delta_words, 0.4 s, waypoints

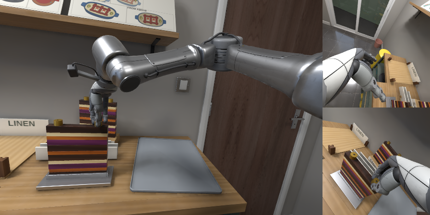R -196 172 485, 0 100 0, -51 0 86, 13, tips 16 36 134, 25 63 135, 7 67 136, -12 59 132. L -370 15 163, -12 59 80, 86 -33 38, 104, tips 9 10 133, 25 -112 135, 7 -113 135, -11 -113 131. Base. Camera 386, 2 21 98, 100 -9 0

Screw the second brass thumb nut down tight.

R left 3 near 1 cw 40 close 13t502518494i499489497m500491497r500500500 L left 1 near 1 B500500500
